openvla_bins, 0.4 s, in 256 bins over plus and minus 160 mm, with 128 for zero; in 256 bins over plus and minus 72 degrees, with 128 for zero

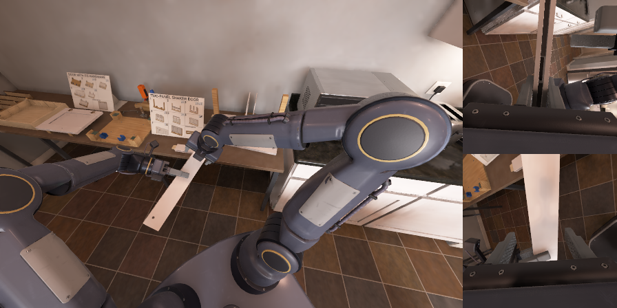R -130 6 593, -43 29 86, 81 55 21, 80. L -184 86 613, 87 32 39, 46 -22 -86, 19. Base. Head -29 49. Camera 1597, 0 -66 -75

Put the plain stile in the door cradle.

135 124 115 128 128 128 185 108 178 125 147 124 154 0 128 128 128 128 128
